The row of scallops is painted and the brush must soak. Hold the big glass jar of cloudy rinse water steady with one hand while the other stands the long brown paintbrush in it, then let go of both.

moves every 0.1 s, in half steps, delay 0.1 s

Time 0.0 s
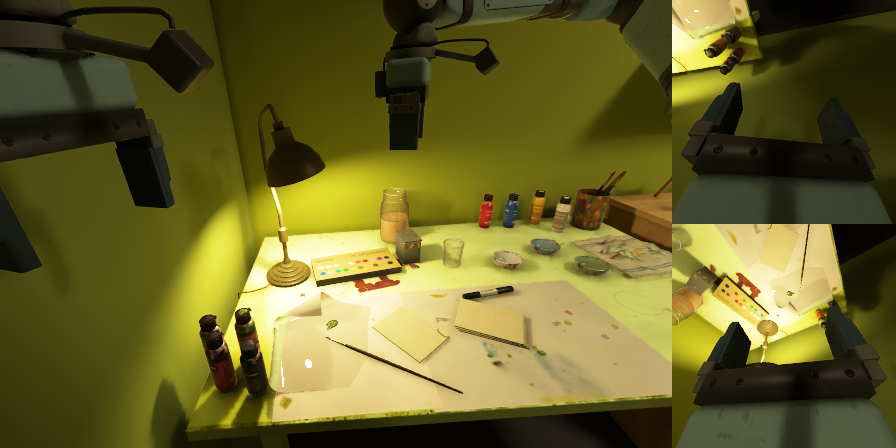C524 R525522373500600500470500405094e621471400 L453522302500600500470500404094e456489202

hold
R502504508
R502508523
R506516548
R509526573501502502500
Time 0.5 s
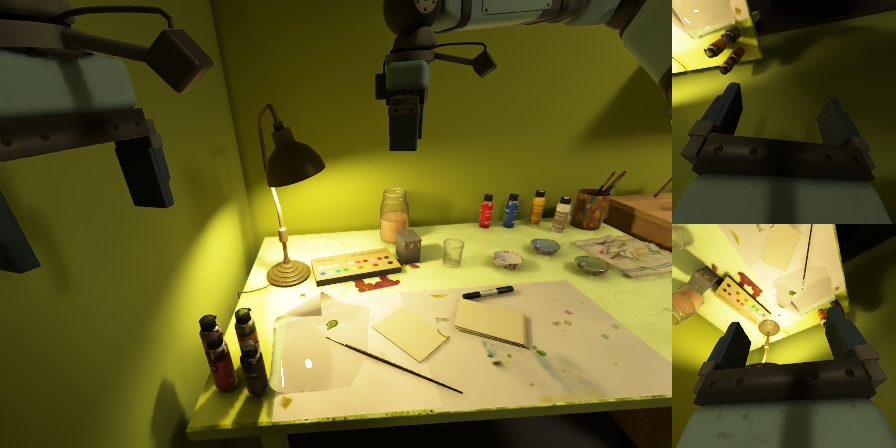C524 R525523376500600500470500405094e622473401 L453522301500600500470500404094e456489202

R513532590
R514534598501502502500
R513534600501502502500e526546507
R512534601502502504500e524524499
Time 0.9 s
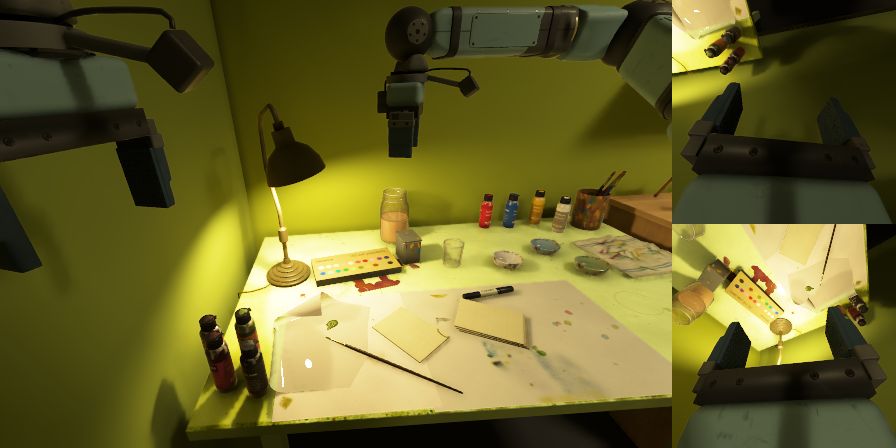C524 R528530396498600500469499405094e628487405 L453522302500600500470500404094e456489202

R513532600e518510496
R513534600503502501500e510504497
R514534602503502501500
R514534602501502502500
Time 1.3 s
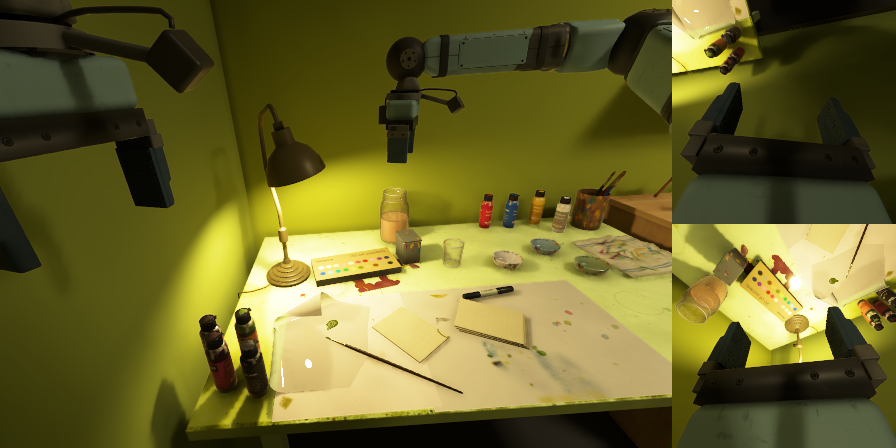C524 R531538421497600501467500405094e632491405 L453522302500600500470500404094e456489202

R512534603502502504500
R512534603504502503500
R512534603503502501500
R512534603503504501500
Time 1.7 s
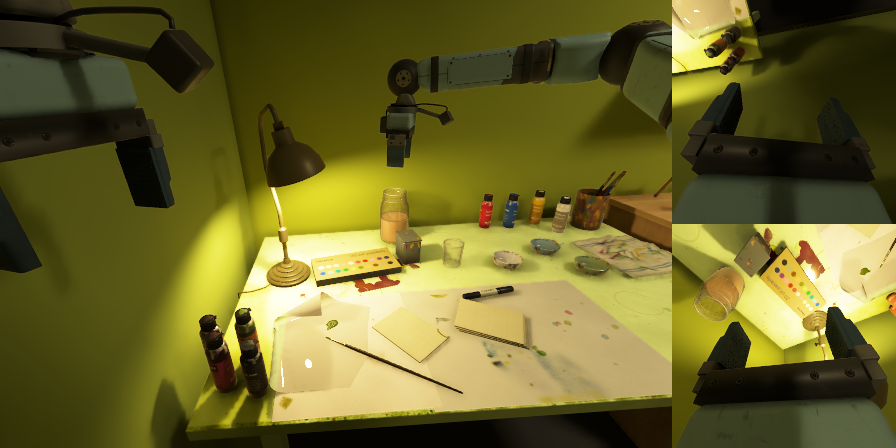C524 R534545440495600501466500406094e631495406 L453522302500600500470500404094e456489202

R514536602
R513536600502502504500
R511540599502502504500
R509548596504502503500
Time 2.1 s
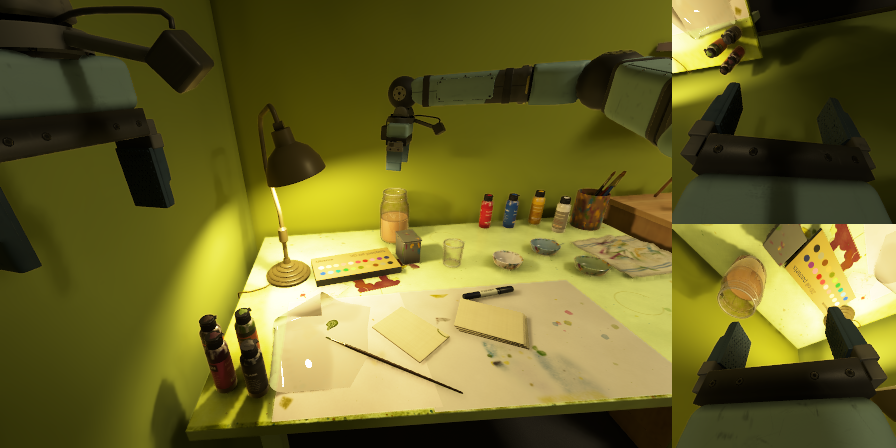C524 R537553462493600502465499406094e627505410 L453522301500600500470500404094e456489202

R510558589
R508562581503502501500
R506552562501502502500
R502536541
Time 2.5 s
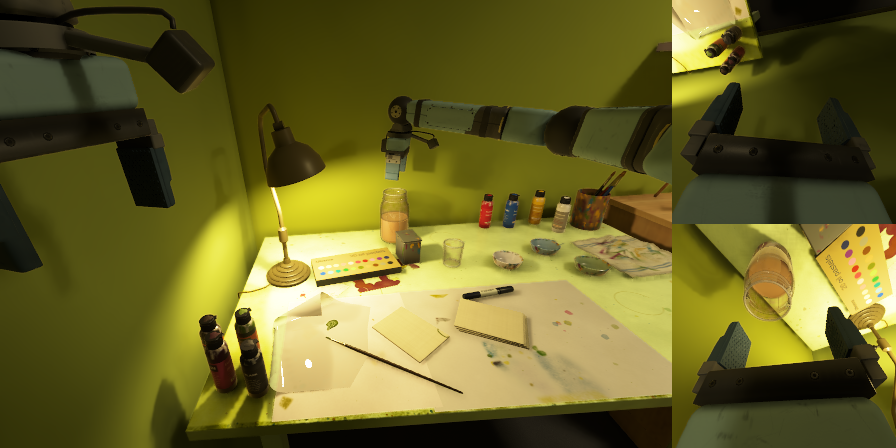C524 R539567481492600502464499407094e615532413 L453522302500600500470500404094e456489202

R502518523
hold
R501500502
hold
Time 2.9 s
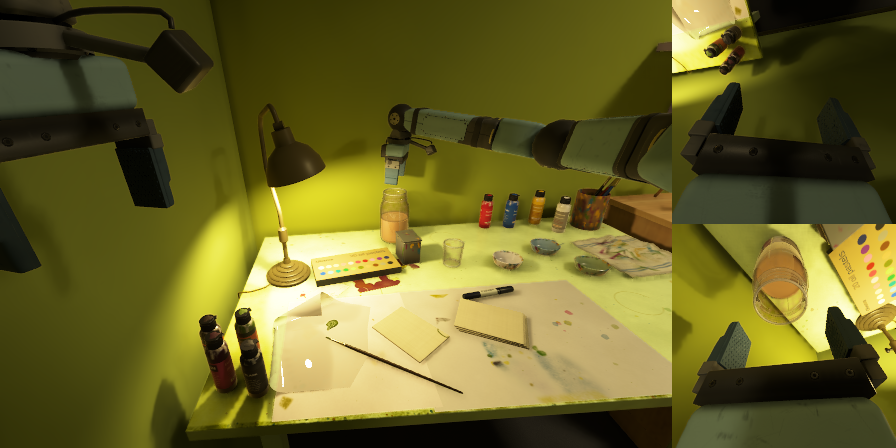C524 R539569484492600503463500407094e613535413 L453522301500600500470500404094e456489202

hold
R501504502
R502510504
R504522505
R505534506
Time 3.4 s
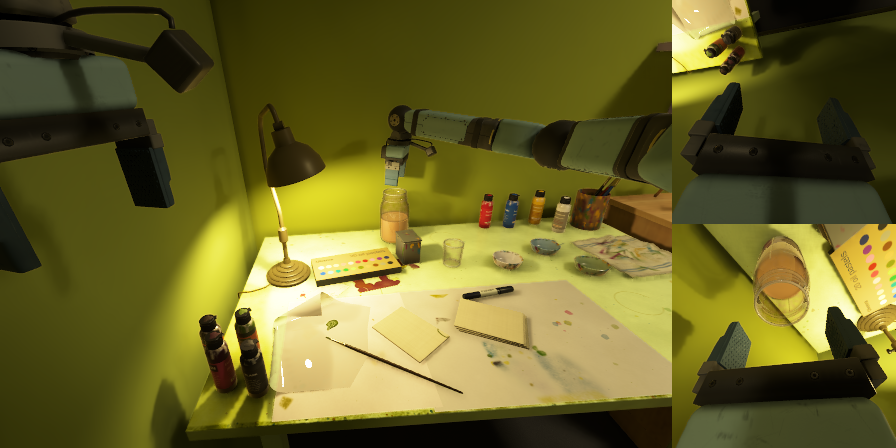C524 R539571485492600503463500407094e613535413 L453522301500600500470500404094e456489202

R504540507
R500542504
R499542503
R498538501
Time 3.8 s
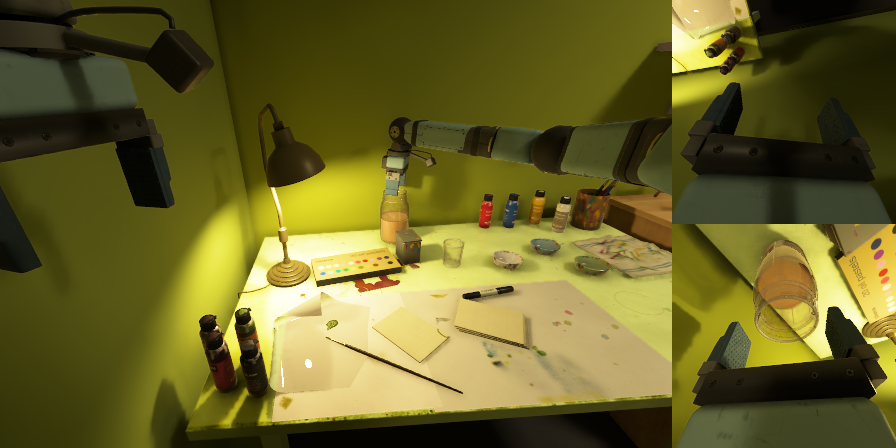C524 R540581486492600503463500407094e612538412 L453522302500600500470500404094e456489202

R496530502
R498520501
R500510500
R500502500
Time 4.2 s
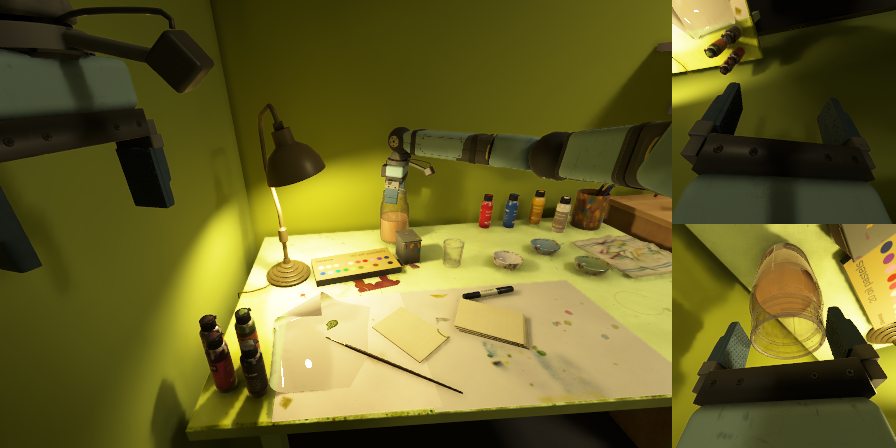C524 R539585486492600503463500407094e612540412 L453522302500600500470500404094e456489202

hold
R500500500500502500460
R500500500500502500460
R500500500500500500460
R500500500500500500460
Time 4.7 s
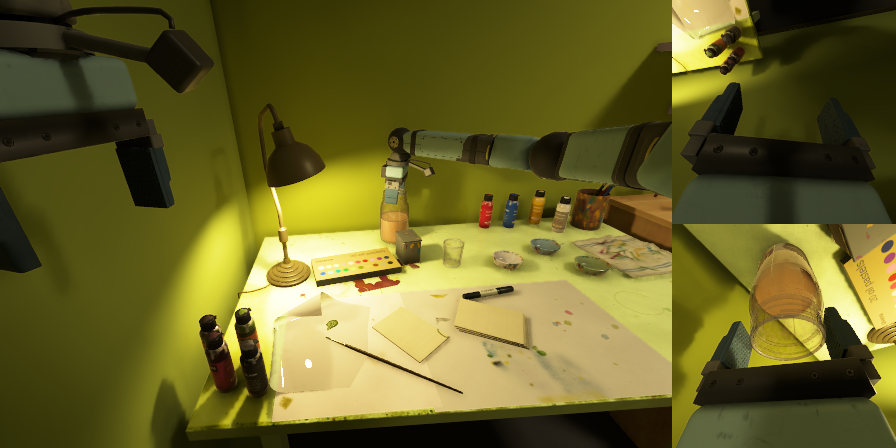C524 R539585486492600503463500407078e612540412 L453522302500600500470500404094e456489202

R500500500500500500490
R500500500500500500490
R500500500500500500490
hold
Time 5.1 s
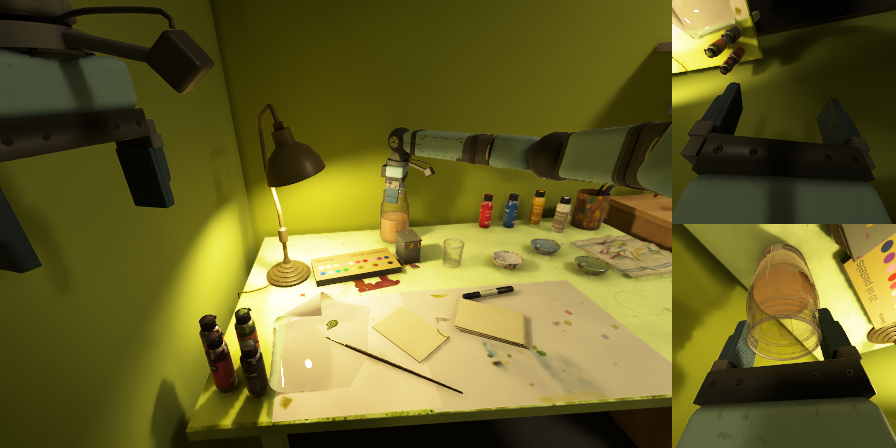C524 R539585486492600503463500407075e612540412 L453522302500600500470500404094e456489202

hold
hold
hold
R500492500500498500500 L504506503503496496500
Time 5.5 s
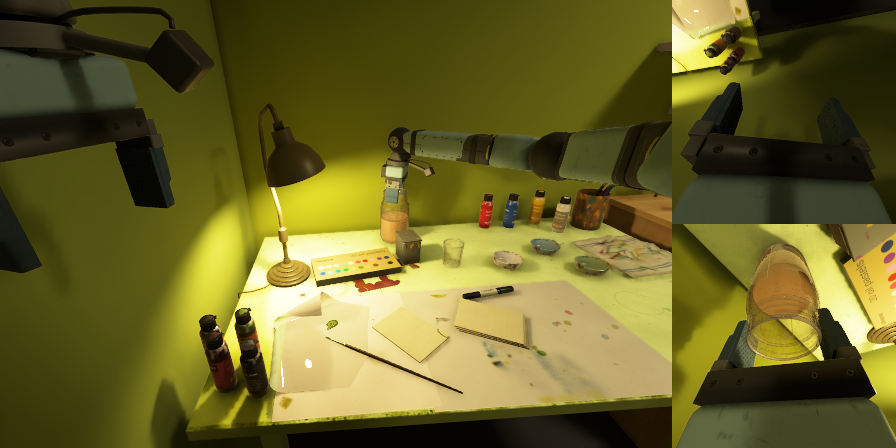C524 R539585486492600503463500407075e612540412 L453522302500600500470500404094e456489202

R500480500500496500500 L507512505505490493500
R500458496500494500500 L511522508507484488500
R500432491503492501500 L516528510509478482500
R497408481503490501500 L520532513513474480500
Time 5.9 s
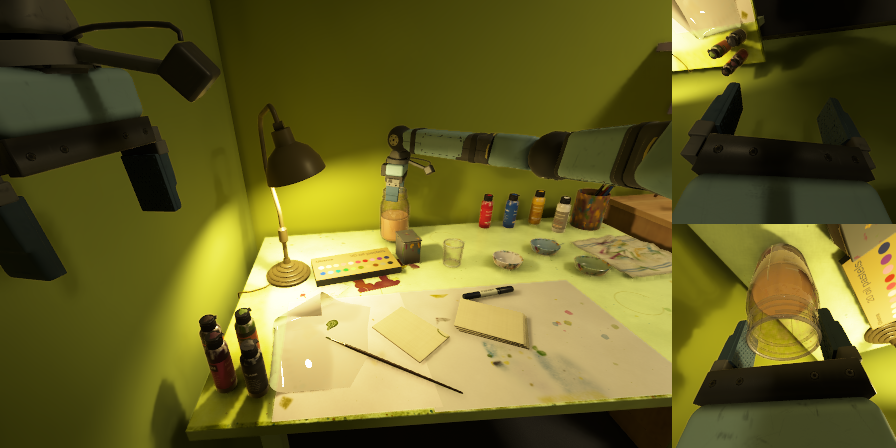C524 R539581486492600502466499406075e613537412 L455526304507600504480506402094e455494202

R495404471500488500500 L518534514515472480500
R491420455500486500500 L519536515514472478500
R488438439503484501500 L519536515514472478500
R485458418503484501500 L521536516514474478500e490542485
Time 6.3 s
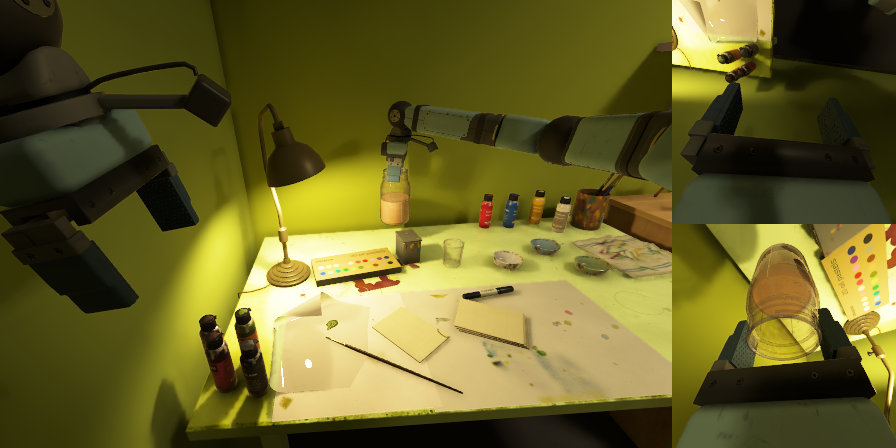C524 R538565480492600502474499403075e616531412 L458532307519597515499516401094e453501200

R481472402500486500500e541366489 L519536515514474478500e491540482
R480482396501486497500e528388484 L518534514514472478500
R483490397501486497500e519418484 L517536516514472478500
R484494399499486498500 L518534518515472480500
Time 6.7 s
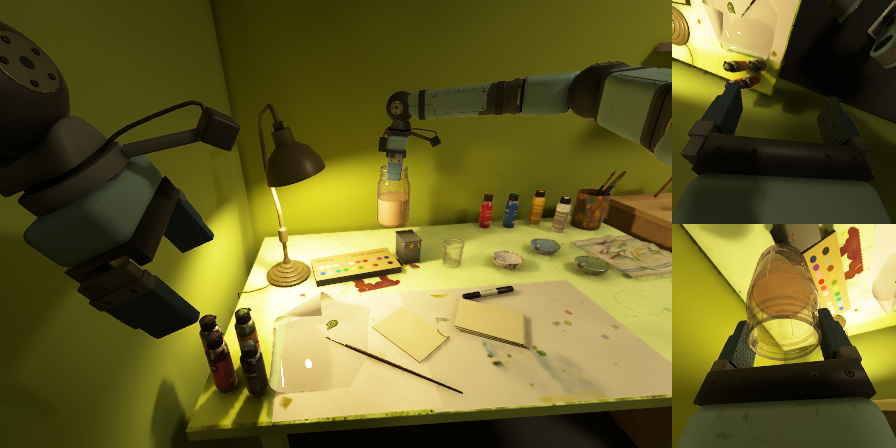C524 R533560458491600502486500401075e626503409 L463541311531589532526524407094e451513196

R483494397500484500500 L518534518515472480500
R480492396500484500500 L517532516515472477500
R480492396500486500500 L519532515515474477500
R481494398500486500500 L520530517516474479500
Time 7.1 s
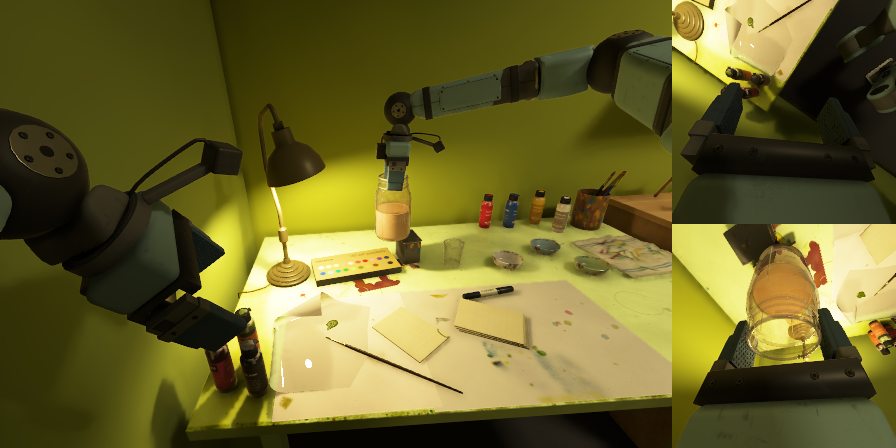C524 R529560436492600500498500400075e628497407 L467549315537579549550527418094e450524193

R482494400500484500500 L520528517516474479500
R480494399500484500500 L520526517516474479500
R476498400500486500500 L520526517518474478500e503540483
R470502408498486501500 L519526515517476480500
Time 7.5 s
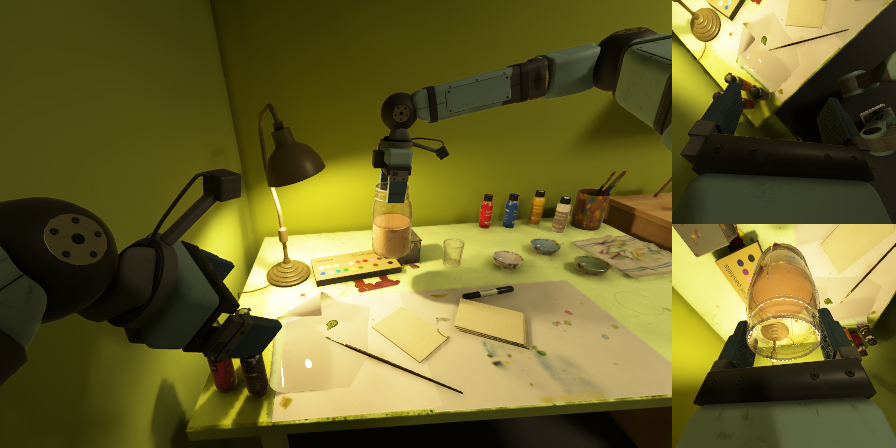C524 R525560414492600500509500400075e627499408 L471555320538566565569526433094e450534189

R465506415498486501500 L518524514515478481500
R466508430498488501500 L516522514514482482500
R467510447499490503500e455664509 L512518512513484485500
R466508452497492504500e446622499 L512516510510484488500
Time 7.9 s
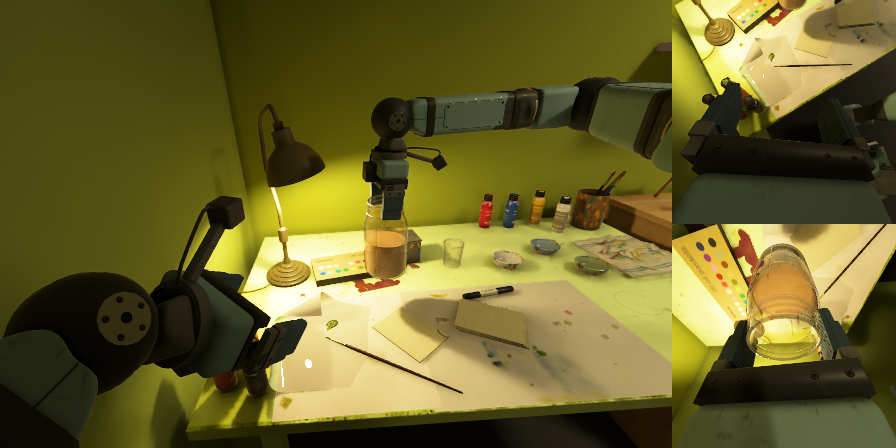C524 R518562397493600499518500402075e619529412 L475560323535553577582522448094e451541187

R460506446498490501500 L512516507512484488500
R453512432498488501500 L514518511514480482500
R445516420499486503500e418570491 L517526516516476479500
R444516416498486501500e416546492 L520528517518476478500e512540501
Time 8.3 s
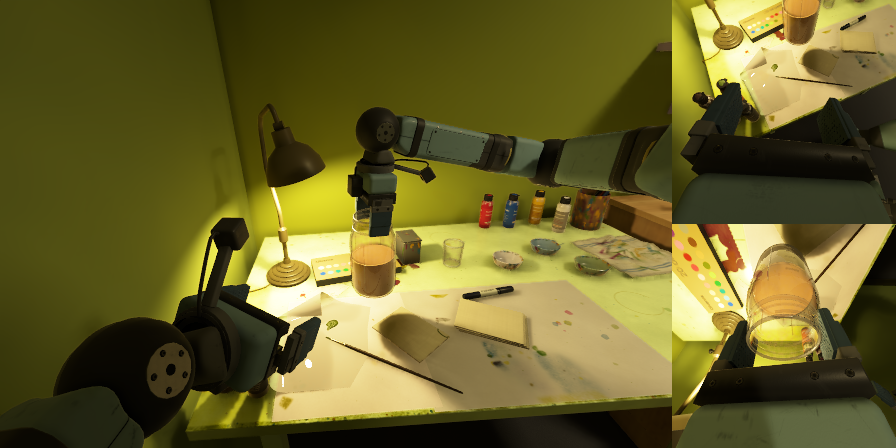C524 R508566384492600498526500404075e603549411 L477565326529541586591516462094e452546186

R447514419500486500500e418530491 L520524515517478480500e530592501
R451516428500486500500e428528489 L517520512514480482500e561652501
R459514438498488501500e437518490 L512518510513482485500e583666506
R460518441498488501500e441514489 L508516507512484488500e584636508
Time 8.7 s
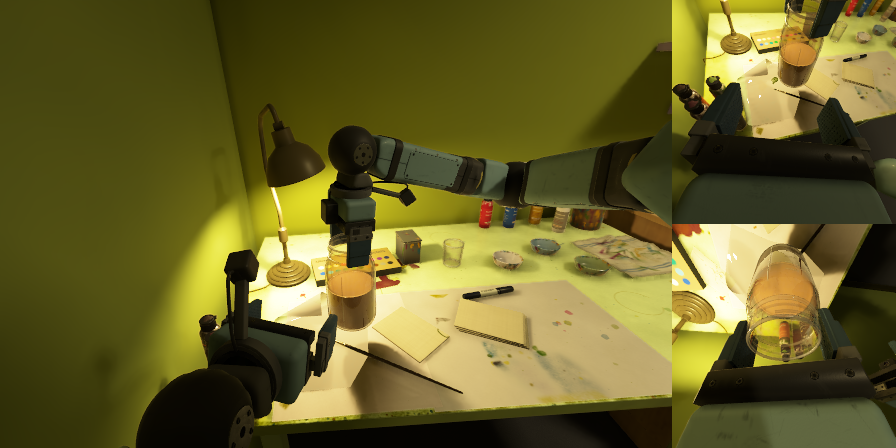C524 R497571368492600497536500407075e586556408 L481570329519527594598505479094e464573187

R457528434500488500500e435526481 L508512507508486489500e570596511
R456538432500488500500 L504508503505490493500e549560509
R461542443500488500500 L501504502e524528504
R475538463499492498500
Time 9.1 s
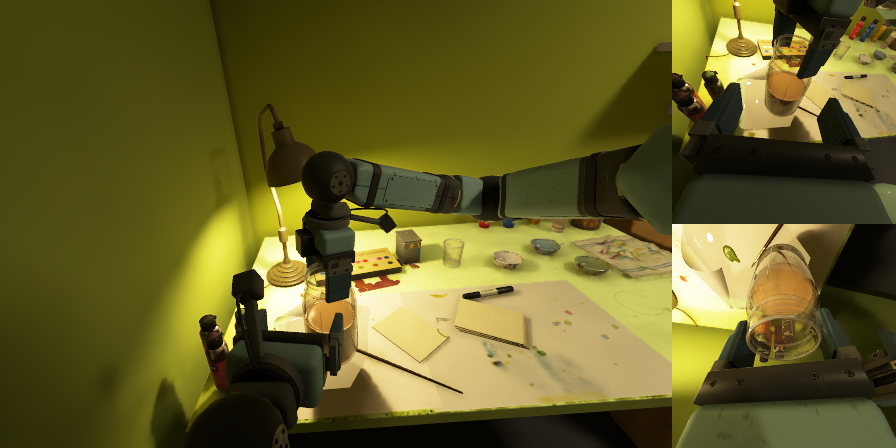C524 R487579354492600497545501411075e573563403 L482572330513521597599500487094e475588188

R490530480
R498518492
R501508497500500500500
R500502500
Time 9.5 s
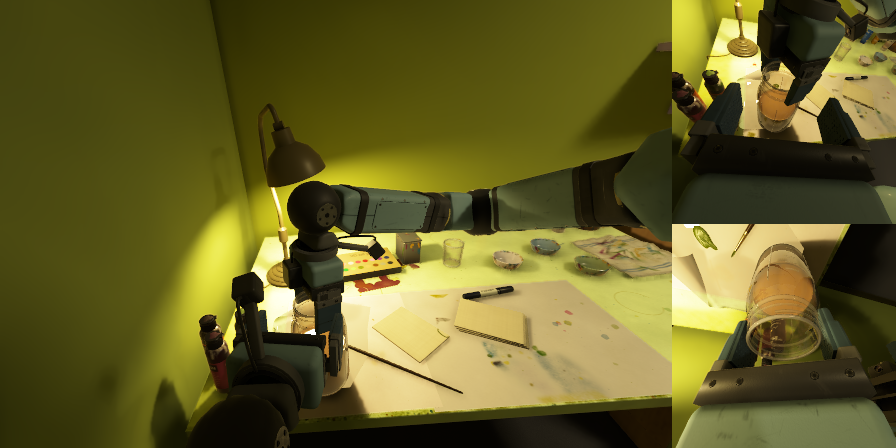C524 R485585350492600496547500412075e571565401 L482572330512521597599500487094e475587188

hold
L500500500
hold
hold
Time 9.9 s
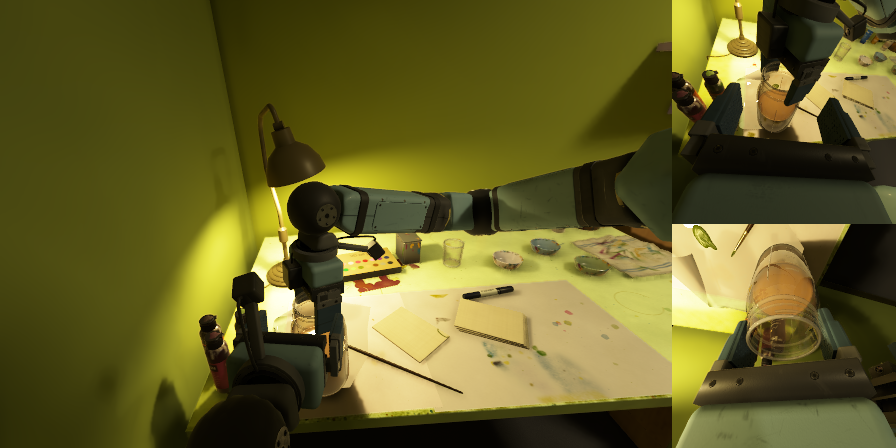C524 R485585350493600496547500412075e571565401 L483572330512521597599500487094e475587188

R500506500500500500520
hold
hold
hold
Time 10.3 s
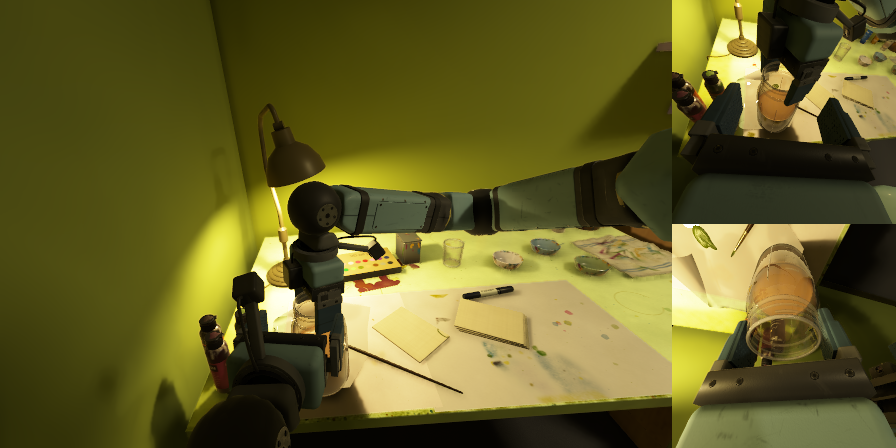C524 R485585350492600496547500412083e571565401 L483572330512521597599500487094e475587188

hold
hold
R501494502
R501484502
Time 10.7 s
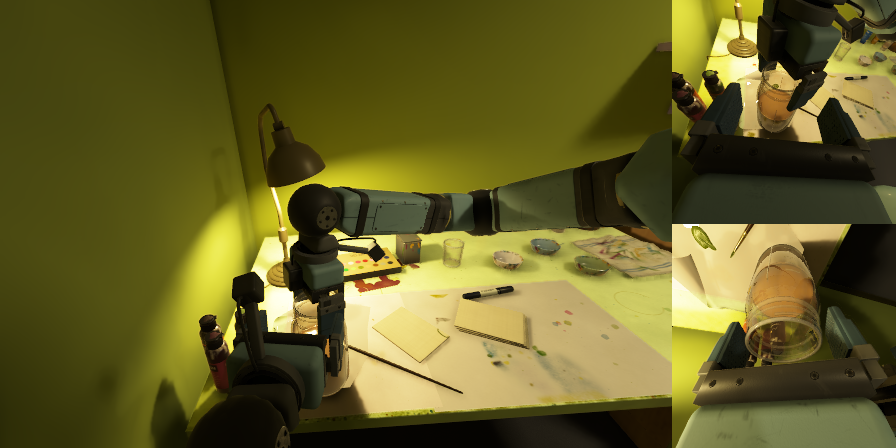C524 R485586350493600496547500412094e571565401 L483572330512521597599500487094e475587188

R503468501
R507450501e494466514
R520446499500506500500e505452524
R540458496500514500500
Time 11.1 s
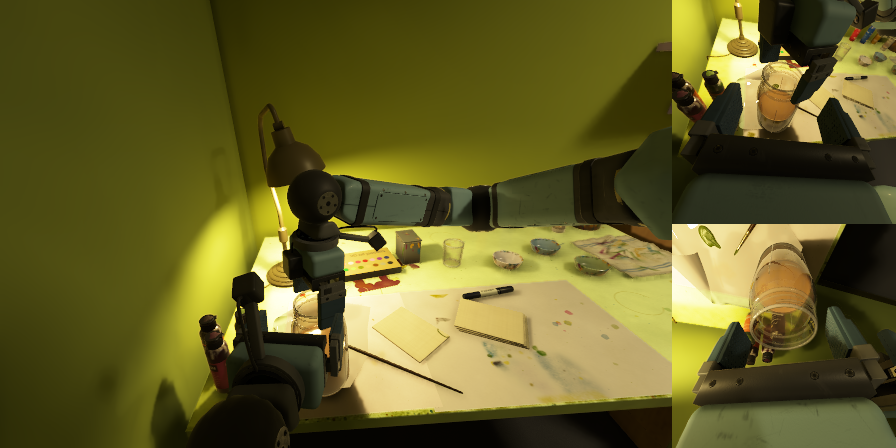C524 R486579350492600496547500412094e571562403 L482572330512521597599500487094e475587188

R564478493499522498460
R582498489500532496460
R591510487500536496460
R596514487500538496472
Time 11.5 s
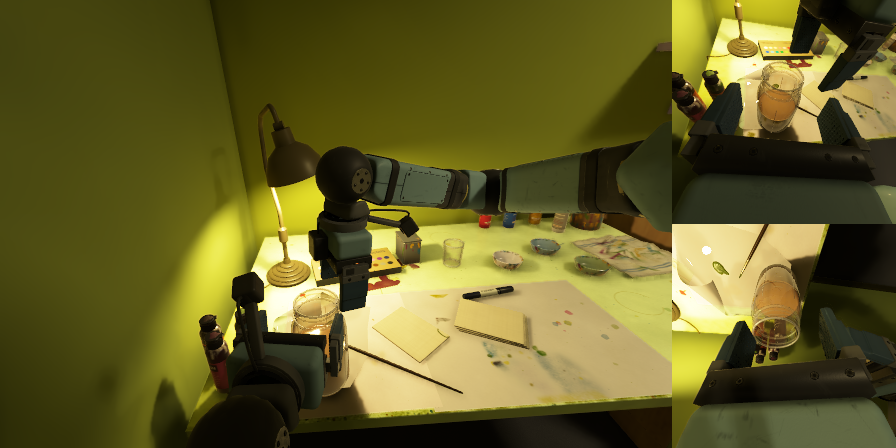C524 R498574349493600497532500405069e579556407 L482572330512521597599500487094e475587188

R591522487500538496500
R581538487500538496500
R569556491498538496500
R559572493498538496500
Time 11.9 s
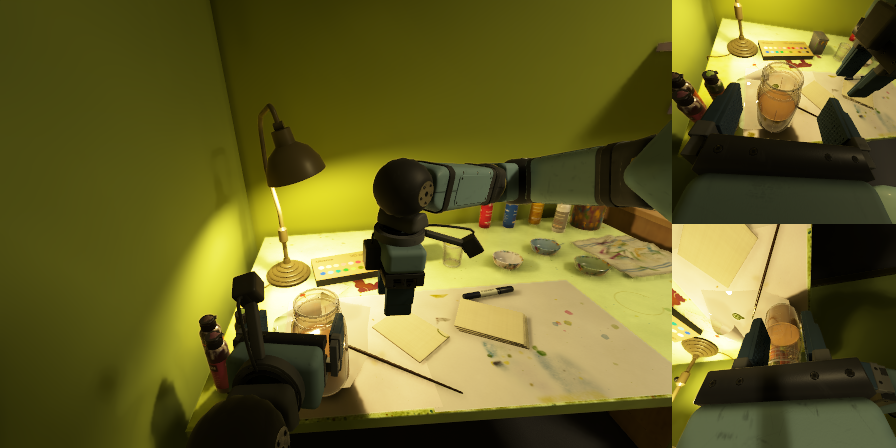C524 R520581345495600499499499400041e599551410 L483572330513521597599500487094e475587188

R552580492500538496500
R552582492500538496500
R550582493500538496500
R547578492500536496500
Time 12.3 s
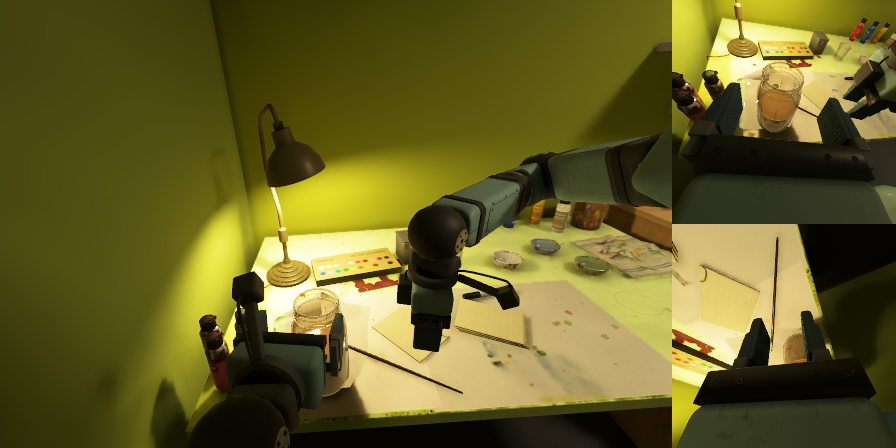C524 R532598344498600500470499405041e609550410 L482572330513521597599500487094e475587188

R541566493499530498500
R530546497499522498500
R517528498499512498500
R506512499500504500500
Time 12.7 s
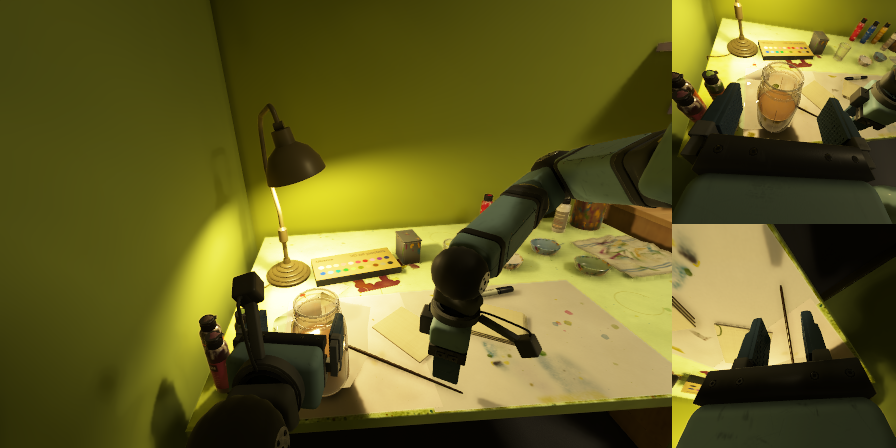C524 R539610343500600500452500412041e613550409 L483572330512521597599500487094e475587188

hold
hold
hold
R496502500500500500495 L502504508e509508509
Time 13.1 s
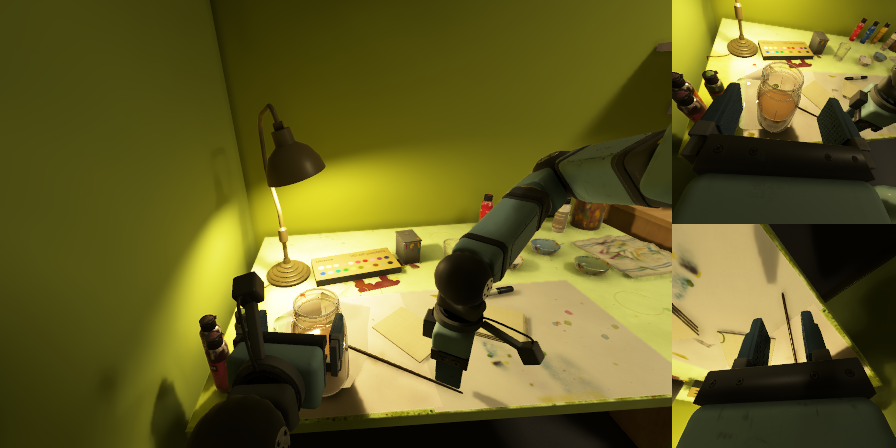C524 R540612343500600500451500413041e614550409 L483572330512521597599500487094e475588188

R495506503 L502508517e518516518
R489514505 L504514531e529524532
R486520507500500500495 L505520542e540528545
R484522508 L508524549e550534553
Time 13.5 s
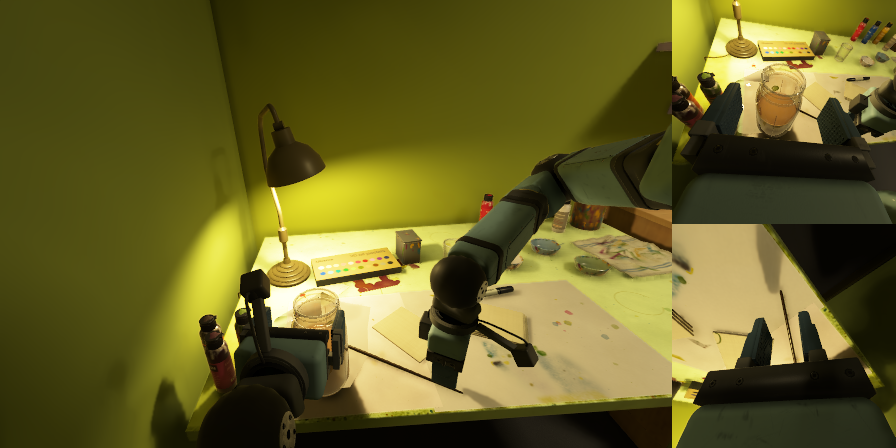C524 R538615344500600500451500413031e612552408 L483575337513521597599500487094e481592195

R485522510500500500495 L507522550e557536557
R487520506 L508518549e557528557
R493520504500500500497 L507514546e548518552
R498518501 L505510542e530504543
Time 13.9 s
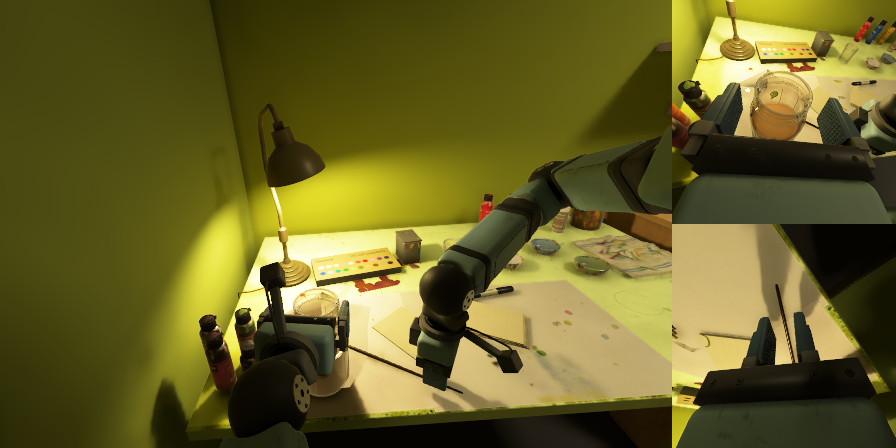C524 R535619345500600500451500413023e612555408 L485579346513521597599500487094e490597205

R500516500 L504510536
R498510501 L504504527
R500506500 L502502517
R500502500 L499502507
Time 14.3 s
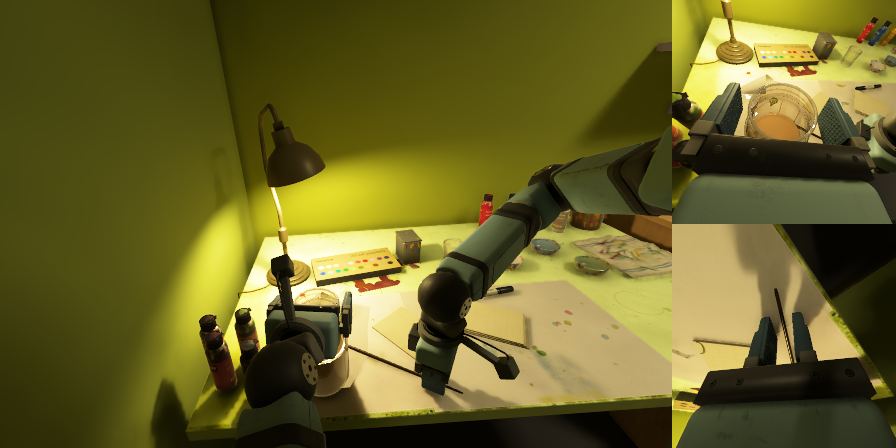C524 R535622345500600500451500413023e611556407 L486581354513521597599500487094e494597213

hold
hold
R500502500500500500495 L501500502500500500495
hold
hold
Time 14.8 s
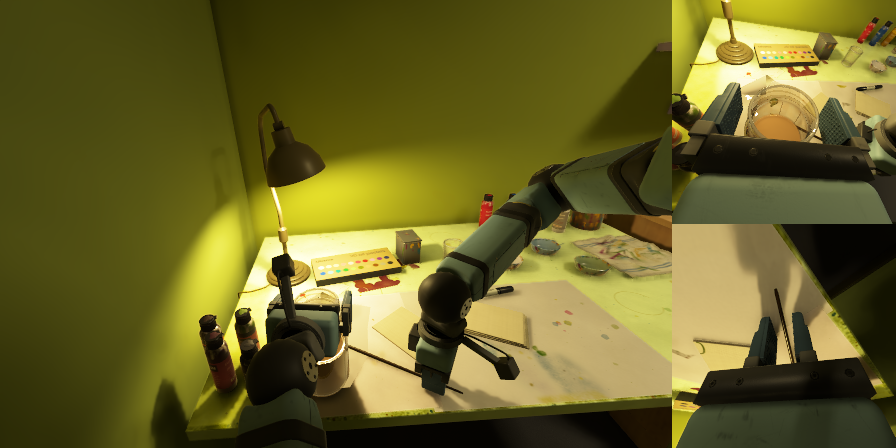C524 R535622345500600500451500413023e611556407 L486581354513521597599500487094e494597213

R500502500500500500495 L500500500500500500495
hold
R500502500500500500496 L500500500500500500495
hold
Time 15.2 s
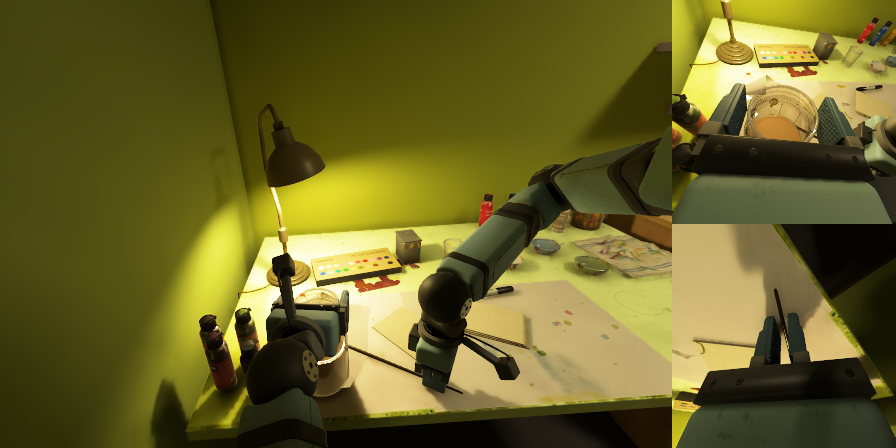C524 R535622345500600500451500413013e611556407 L486581354513521597599500487084e494597213

R500502500499500498497 L500500500500500500495
hold
R500502500500500500497 L500500500500500500495
hold
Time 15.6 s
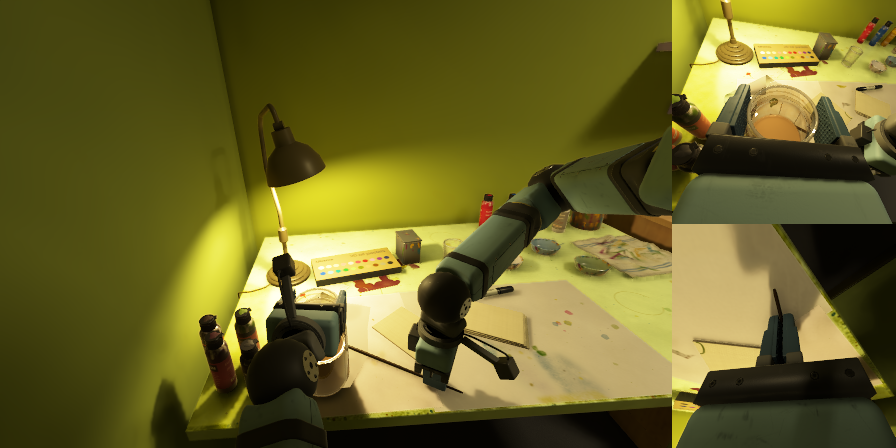C524 R535622345500600500451500413004e611556407 L486581354513521597599500487075e494597213

hold
R500502500500500500504
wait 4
R500494500
R500482500499500498500
R494462496495506498500
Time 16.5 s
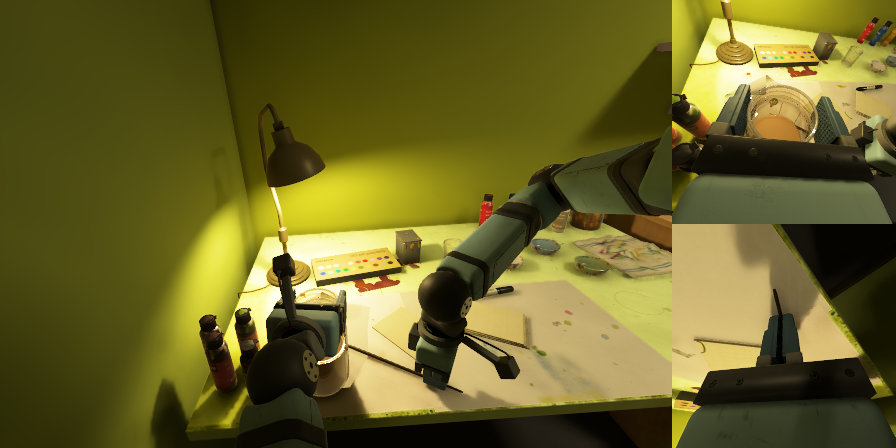C524 R535621345500600500451500413003e611556407 L486581354513521597599500487075e494597213

R487446491489512496500
R480434485482518495500
R472428480478522495500
R468424480475524494500
